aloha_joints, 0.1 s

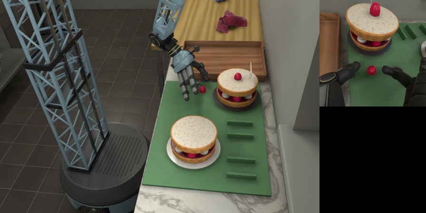R joints 19 90 22 119 14 -77 60, 605 4 58, 69 -21 -70, -17 -98 12, 57, tips 0 -47 173, 30 125 157, 0 34 161, -30 121 160. Torso joints 906. Camera 791 -1129 955, -25 70 -67, 96 26 -8
[0.333, 1.573, 0.380, 2.073, 0.238, -1.339, 1.043, 0.38, 0.000, -0.047, 0.173, 0.030, 0.125, 0.157, 0.000, 0.034, 0.161, -0.030, 0.121, 0.160, 0.906]

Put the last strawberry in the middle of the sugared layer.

[0.335, 1.576, 0.378, 2.069, 0.233, -1.337, 1.044, 0.31, 0.000, -0.036, 0.158, 0.030, 0.125, 0.156, 0.000, 0.033, 0.160, -0.030, 0.124, 0.157, 0.907]
